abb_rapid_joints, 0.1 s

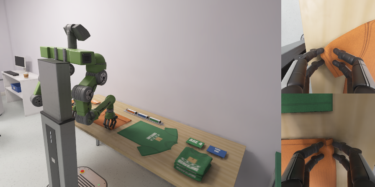R joints -15 -59 52 110 134 128 -30, 252 -153 15, 1 0 -100, -100 2 -1, 21, tips 18 -19 146, 18 18 146, -18 20 146, -18 -19 146. L joints -12 -63 26 135 139 120 -30, 163 181 15, 1 0 -100, 100 -2 1, 22, tips 19 20 146, 18 -18 146, -18 -18 147, -18 20 146. Torso joints 706. Base. Camera -661 -1125 733, 77 57 -29, 60 -79 6
T_ROB_R: MoveAbsJ [-14.7,-59.4,52.5,109.5,134.1,128.0,-29.8], vmax, fine, tool0;
T_ROB_R: g_MoveTo 20.9;
T_ROB_R: Set_thumb [18.5,-18.7,146.1];
T_ROB_R: Set_index [18.4,18.1,146.5];
T_ROB_R: Set_middle [-18.4,20.0,146.4];
T_ROB_R: Set_ring [-18.4,-19.4,145.8];
T_ROB_L: MoveAbsJ [-11.7,-63.4,25.7,135.4,139.2,119.7,-30.3], vmax, fine, tool0;
T_ROB_L: g_MoveTo 22.4;
T_ROB_L: Set_thumb [18.5,20.1,146.1];
T_ROB_L: Set_index [18.4,-18.3,146.5];
T_ROB_L: Set_middle [-18.4,-18.3,146.6];
T_ROB_L: Set_ring [-18.4,20.2,145.9];
Set_torso [705.8];
Set_base [0.0,0.0,0.0];

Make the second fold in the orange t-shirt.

T_ROB_R: MoveAbsJ [-14.4,-58.9,52.7,108.5,133.9,128.5,-30.4], vmax, fine, tool0;
T_ROB_R: g_MoveTo 13.8;
T_ROB_R: Set_thumb [18.5,-15.3,146.7];
T_ROB_R: Set_index [18.4,13.1,146.5];
T_ROB_R: Set_middle [-18.4,16.0,146.4];
T_ROB_R: Set_ring [-18.4,-16.0,146.8];
T_ROB_L: MoveAbsJ [-11.1,-62.9,26.2,134.5,138.8,120.6,-31.4], vmax, fine, tool0;
T_ROB_L: g_MoveTo 14.4;
T_ROB_L: Set_thumb [18.5,16.1,147.1];
T_ROB_L: Set_index [18.4,-13.3,146.5];
T_ROB_L: Set_middle [-18.4,-13.2,146.6];
T_ROB_L: Set_ring [-18.4,16.8,146.9];
Set_base [-0.2,-0.2,0.0];
